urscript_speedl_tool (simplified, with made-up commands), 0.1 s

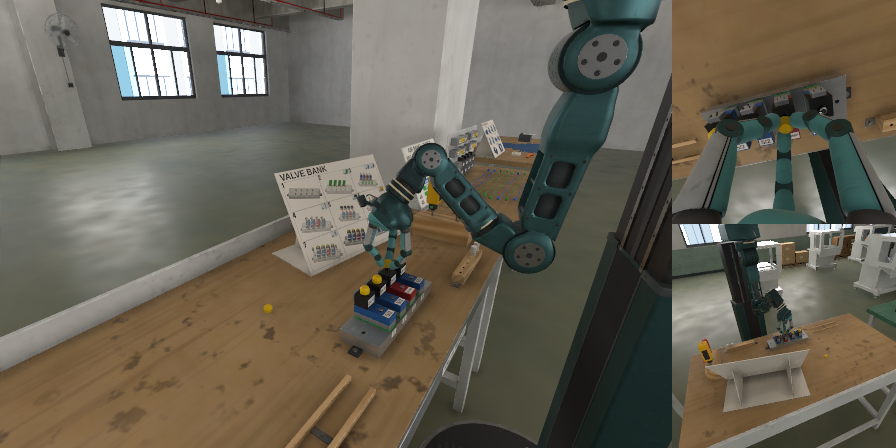R 121 372 688, 0 100 3, 98 0 18, 15, tips 0 -14 152, 15 8 152, -14 8 152. Base. Camera 493, 0 38 93, 100 -1 0

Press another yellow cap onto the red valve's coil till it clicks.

speedl(in_tool([0.001, 0.000, 0.017, 0.00, 0.00, 0.00]), a=5)
rq_move(254)
set_thumb([0.000, 0.000, 0.000])
set_index([0.000, 0.000, 0.000])
set_middle([0.000, 0.000, 0.000])
set_base([0.000, 0.000, 0.00])
